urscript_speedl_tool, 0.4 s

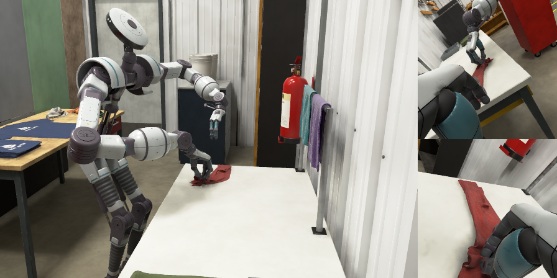R -36 669 1758, 4 100 3, 83 -5 55, 0, tips 22 52 151, 28 71 154, 6 67 152. L 37 578 2219, -3 98 -17, 13 17 98, 76, tips 21 -10 153, 30 -106 155, 6 -106 154. Base. Camera 1502, 0 26 97, 100 0 0

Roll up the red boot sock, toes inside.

speedl(in_tool([0.000, 0.005, -0.057, -0.16, 0.00, 0.00]), a=5) # right
rq_move(255) # right
set_thumb([0.000, 0.000, 0.000]) # right
set_index([-0.001, -0.003, -0.001]) # right
set_middle([0.000, 0.000, 0.000]) # right
speedl(in_tool([0.000, 0.000, 0.000, 0.00, 0.00, 0.00]), a=5) # left
rq_move(91) # left
set_thumb([0.000, 0.000, 0.000]) # left
set_index([0.000, 0.000, 0.000]) # left
set_middle([0.000, 0.000, 0.000]) # left
set_base([0.000, 0.000, 0.000])
